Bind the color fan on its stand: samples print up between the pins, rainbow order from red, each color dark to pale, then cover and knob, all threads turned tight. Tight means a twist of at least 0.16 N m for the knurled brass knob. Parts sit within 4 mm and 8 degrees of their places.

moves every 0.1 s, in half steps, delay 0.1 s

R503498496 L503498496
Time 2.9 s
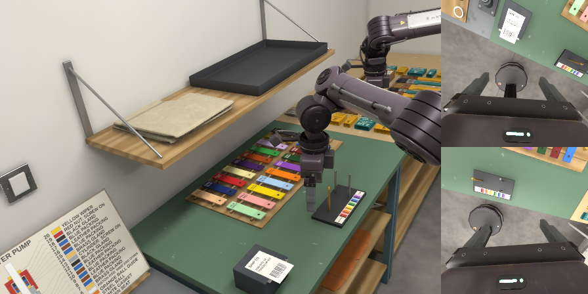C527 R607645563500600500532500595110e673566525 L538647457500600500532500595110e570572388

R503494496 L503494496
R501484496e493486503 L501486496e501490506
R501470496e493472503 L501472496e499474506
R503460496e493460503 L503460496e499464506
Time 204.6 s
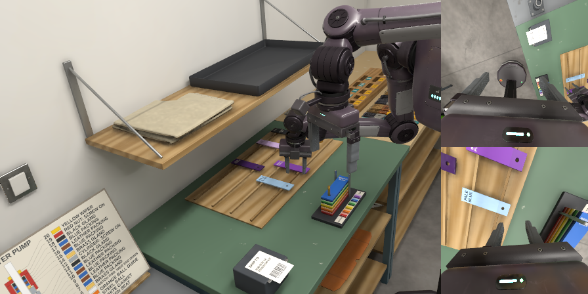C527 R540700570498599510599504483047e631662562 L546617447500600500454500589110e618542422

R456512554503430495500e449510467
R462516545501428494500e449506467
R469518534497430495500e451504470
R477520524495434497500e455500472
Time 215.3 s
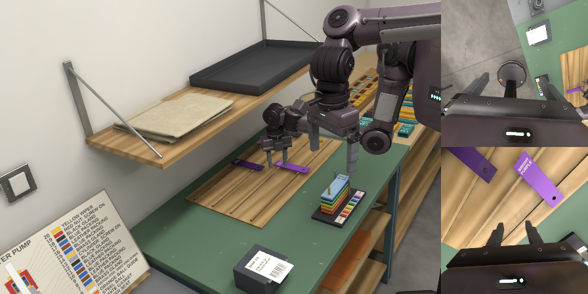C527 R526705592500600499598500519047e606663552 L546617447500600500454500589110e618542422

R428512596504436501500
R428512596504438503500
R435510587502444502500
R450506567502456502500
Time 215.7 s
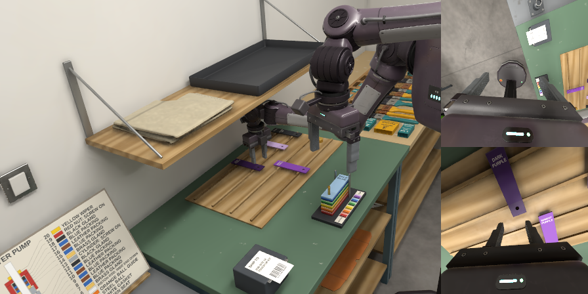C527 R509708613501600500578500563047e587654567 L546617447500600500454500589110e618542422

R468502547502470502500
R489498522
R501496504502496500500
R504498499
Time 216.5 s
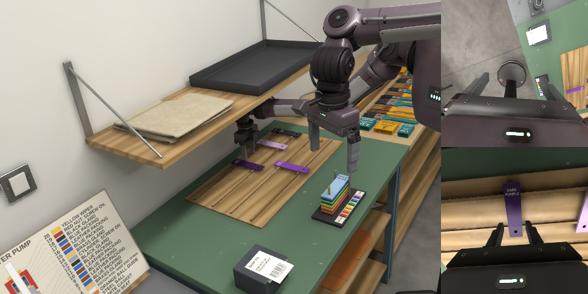C527 R501710623500600500561500579047e578644577 L546617447500600500454500589110e618542422

R504544499
R504546499
R504536499
R502518498
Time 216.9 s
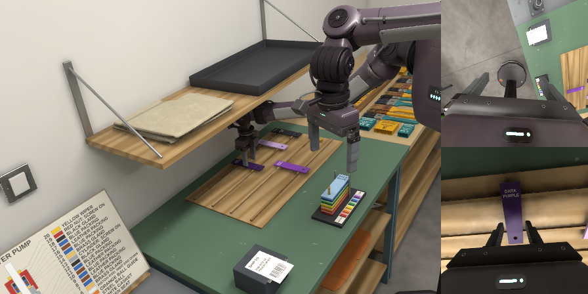C527 R501718624500600500561500579047e577642579 L546617447500600500454500589110e618542422

hold
hold
hold
hold
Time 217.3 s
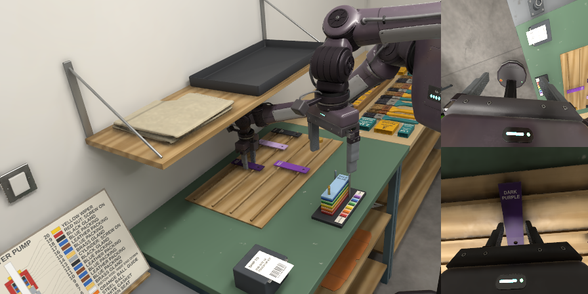C527 R501721624500600500561500579047e576641579 L546617447500600500454500589110e618542422

hold
R505494495
hold
hold
R504496499
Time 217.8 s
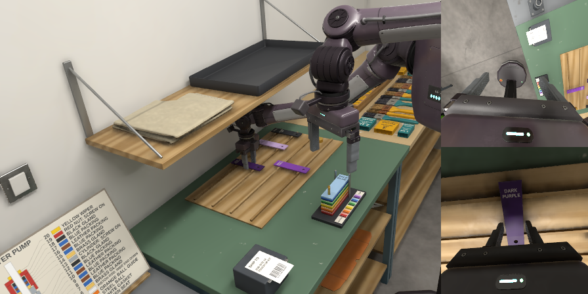C527 R501721623500600500561500579047e576642579 L546617447500600500454500589110e618542422

hold
R504496499502500500460
R504496499502500500460
R504496499500500500460
R502496498500500502460
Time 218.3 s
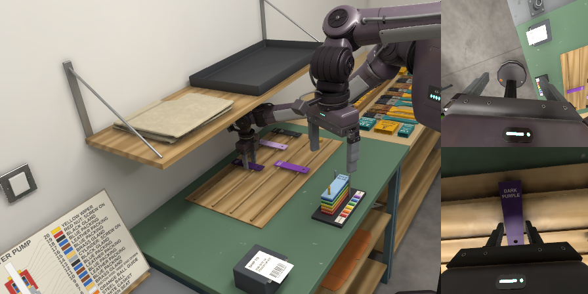C527 R501721623500600501561499579042e577642579 L546617447500600500454500589110e618542422

hold
R505478495500502500500
R507454493500504500500
R515452485500514500500
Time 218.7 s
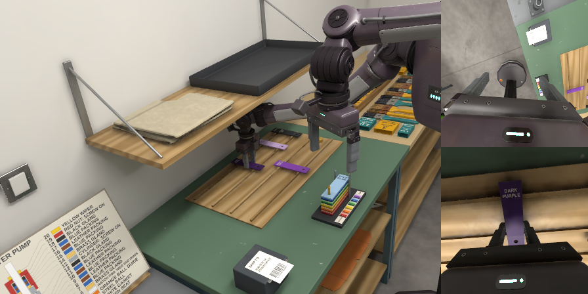C527 R501719623500600500562500579039e577643578 L546617447500600500454500589110e618542422

R526466473500528500500
R537480459500542500500
R545486448498554500500
R550490443498562500500
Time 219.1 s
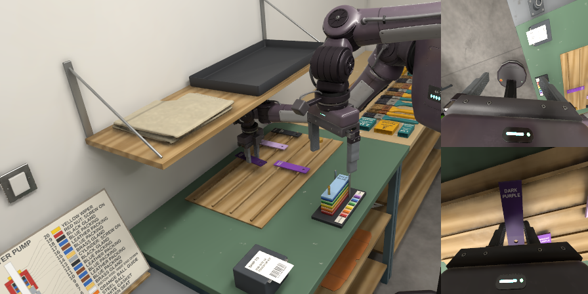C527 R506711618499600501576500565039e584651571 L546617447500600500454500589110e618542422

R552490443500564500500
R552488443500562500500
R555486442500560500500
R560480435500560500500
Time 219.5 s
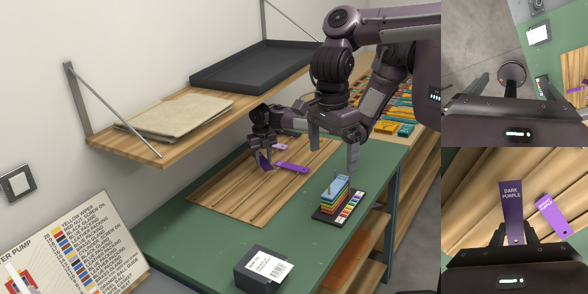C527 R517709605499600500598501522039e596659560 L546617447500600500454500589110e618542422

R566470424498560500500e570520467
R572458417498552500500e575514472
R576450415498542498500e579508483
R576448415500536498500e581502492
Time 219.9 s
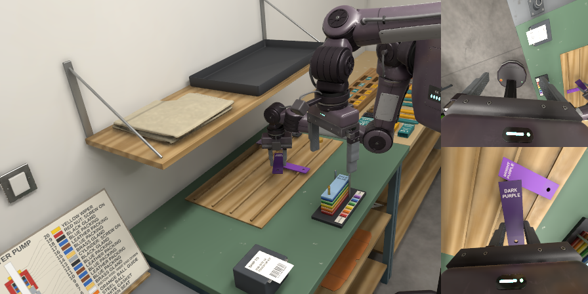C527 R530703589499600500598501478039e613664553 L546617447500600500454500589110e618542422

R576450415500534500500e580496500
R579460412498530500500
R582474408498524500500
R584488407500518498500
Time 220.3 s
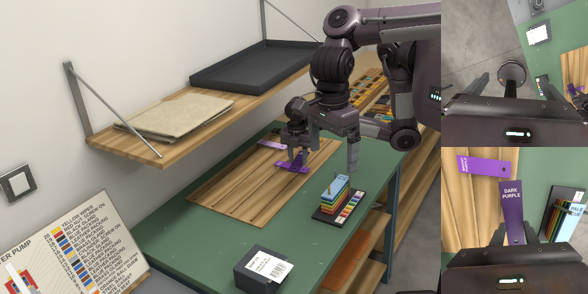C527 R547692570499600500588501453039e632663552 L546617447500600500454500589110e618542422

R584496407500516498500
R576500415498514500500
R566502426498510500500
R547508448500506500500
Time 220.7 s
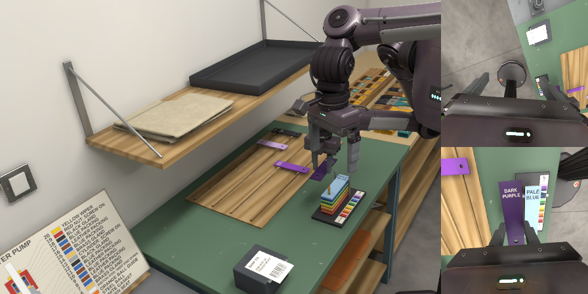C527 R564691550499600501581501441039e652656557 L546617447500600500454500589110e618542422

R526516473500502500500
R513514488
hold
R502502500500500500500
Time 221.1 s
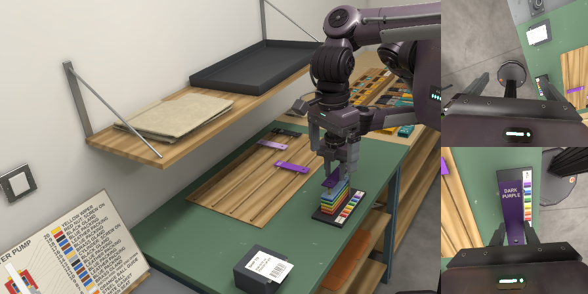C527 R571693542499600500579500439039e658651562 L546617447500600500454500589110e618542422

hold
hold
hold
R502498502
R499500504
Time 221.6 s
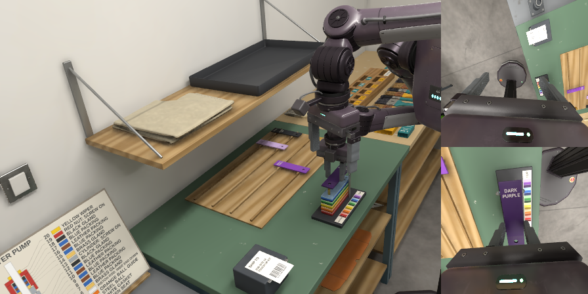C527 R571693543500600500579500438039e658651562 L546617447500600500454500589110e618542422

hold
hold
hold
R502500498
R504502499
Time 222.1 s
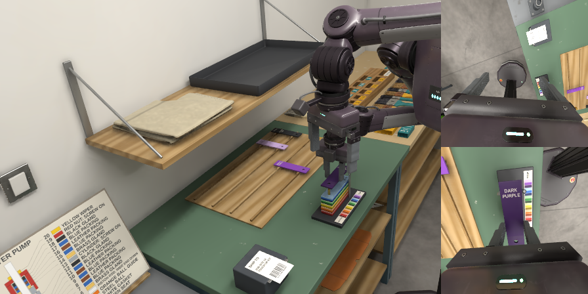C527 R570694543500600500579500439039e658652561 L546617447500600500454500589110e618542422

R504506499
R502508498
R502510498
R502510500
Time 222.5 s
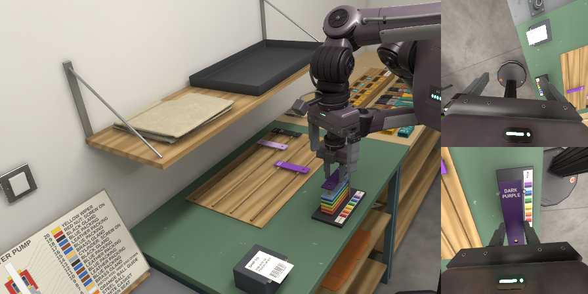C527 R571695543500600500579500439039e658652561 L546617447500600500454500589110e618542422

R504510501
R502510498
R502510498
R502508500
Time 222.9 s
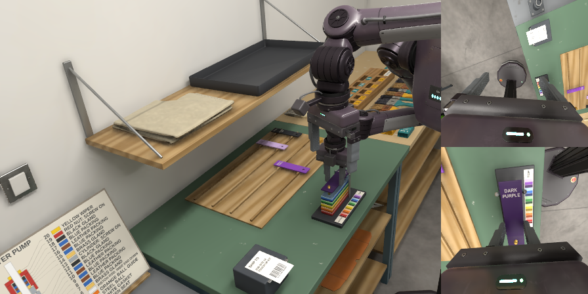C527 R571698543500600500579500439039e659651560 L546617447500600500454500589110e618542422

R504506501
hold
hold
hold
R502512500
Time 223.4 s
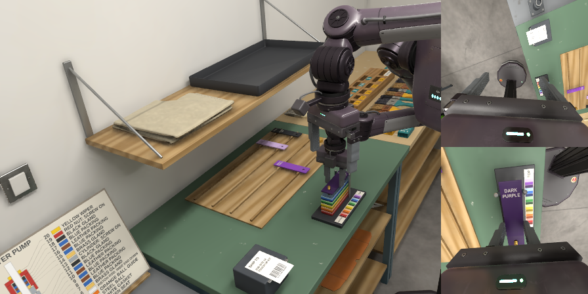C527 R571699543500600500579500439039e659651560 L546617447500600500454500589110e618542422

R500524500
R500518498
hold
hold
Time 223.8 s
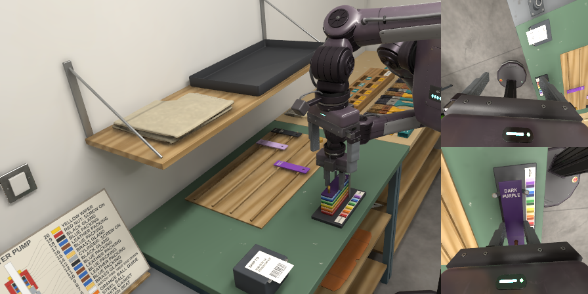C527 R570703543500600500579500439039e659651559 L546617447500600500454500589110e618542422

hold
R504498501500500500510
R504498501500500500508
R502500500
hold
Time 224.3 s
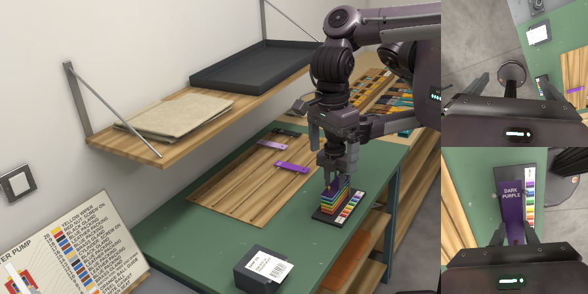C527 R571703543500600500579500439039e659651559 L546617447500600500454500589110e618542422

hold
hold
R502486500
R500468502
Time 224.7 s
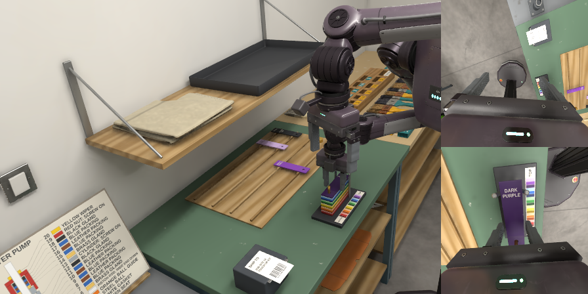C527 R571703543500600500579500439047e659651559 L546617447500600500454500589110e618542422

R490464510
R471478523
R447492538500496500500
R425500550500490500500
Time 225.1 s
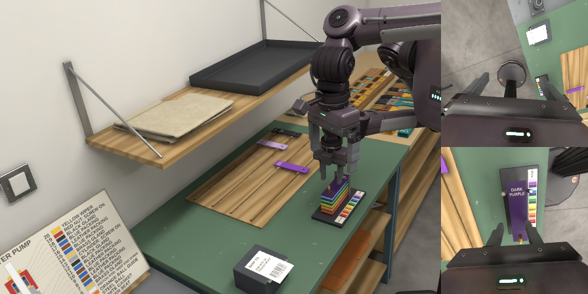C527 R567697546500600500579500439047e656654558 L547617447500600500454500589110e618542422

R418504545500478500500
R423510527502462500500
R430514512502448500500
R434514505500440500500
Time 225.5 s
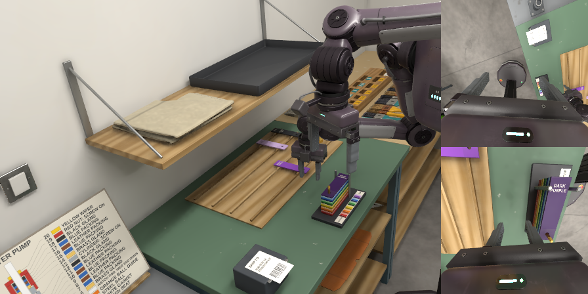C527 R550698554500600500588500453047e638661552 L546617447500600500454500589110e618542422

R435514499500438502500
R433514499502438502500
R433516499502438502500
R433516499500438500500
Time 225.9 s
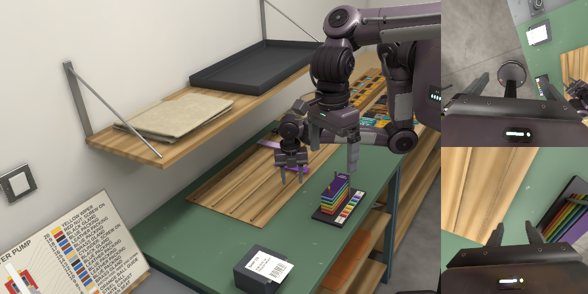C527 R535702555500600500600500498047e624664549 L546617447500600500454500589110e618542422

R435514499500438500500
R433514501500438502500
R435514499500438502500
R437514499500438500500
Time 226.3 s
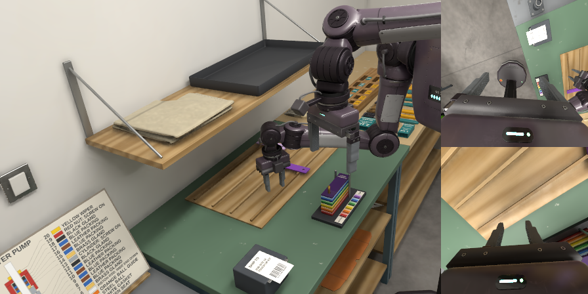C527 R519706555500600500590500545047e609663547 L546617447500600500454500589110e618542422

R445512499500448500500
R457508500500460502500
R476504499500474502500
hold
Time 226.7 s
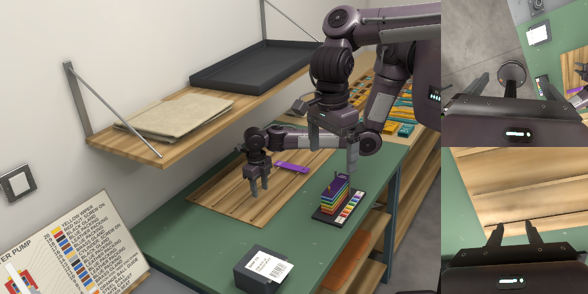C527 R506709555501600500565500576047e597661548 L546617447500600500454500589110e618542422

R502498498
hold
hold
R502498500
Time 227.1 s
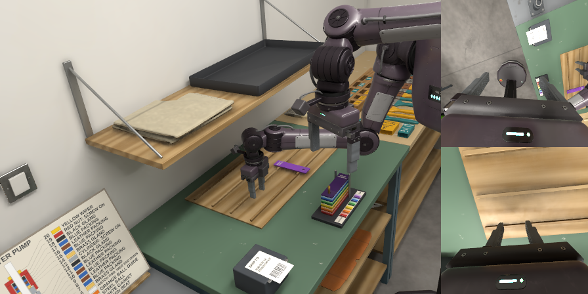C527 R505710555500600500561500579047e595660548 L546617447500600500454500589110e618542422

B499500500
B494497500
B484492500
B473486501
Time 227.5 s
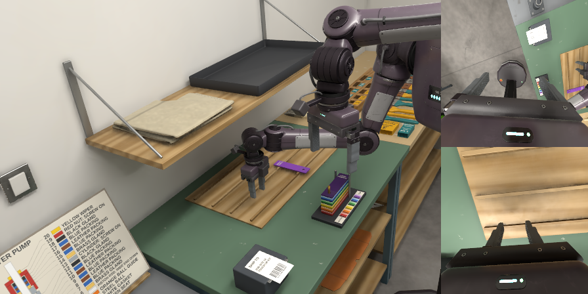C527 R506710556500600500562500579047e596660549 L547618448501600500454500589110e619542423

B462482500
B454478500
B448475500
B445473501
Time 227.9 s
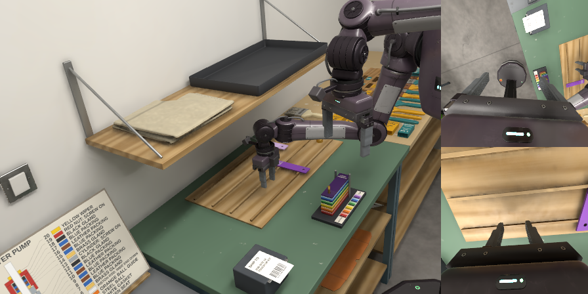C527 R518710572500600500561500579047e607660562 L560617464500600500454500589110e630541436

B443472500
B445473500
B449475500
B454478501
